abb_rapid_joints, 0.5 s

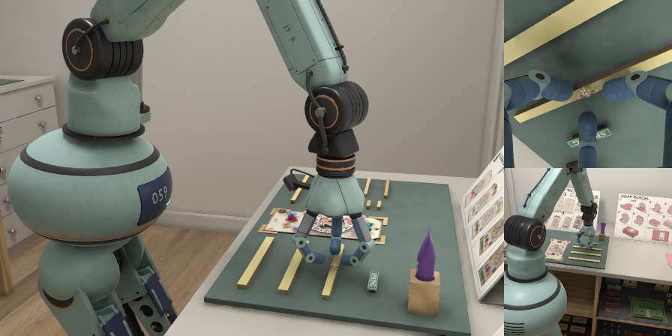R joints 19 45 99 4 30 -56, 476 -172 32, 1 0 -100, 83 55 0, 30, tips 0 -23 133, 20 11 133, -20 11 133. Torso joints 303. Base. Camera 588 -985 446, -28 91 -30, 96 28 -2
MoveAbsJ [19.2,44.7,99.5,3.9,30.1,-56.0], vmax, fine, tool0;
g_MoveTo 30.1;
Set_thumb [0.0,-23.3,132.8];
Set_index [20.0,11.4,132.7];
Set_middle [-19.8,11.2,132.8];
Set_torso [303.4];
Set_base [0.0,0.0,0.0];

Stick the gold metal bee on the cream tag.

MoveAbsJ [19.1,46.0,99.2,4.0,29.0,-56.1], vmax, fine, tool0;
Set_thumb [0.0,-23.1,133.2];
Set_index [20.0,12.0,132.7];
Set_middle [-19.9,11.3,132.8];
Set_base [-0.1,0.2,0.0];
